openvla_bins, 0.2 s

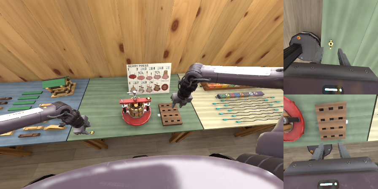R 238 80 646, 0 62 78, 100 -6 5, 44. L -390 254 685, 0 62 79, -12 -78 61, 44. Base. Camera 778, 0 -62 -79

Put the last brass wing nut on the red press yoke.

128 128 129 128 128 128 102 128 133 137 127 126 126 101 128 128 128
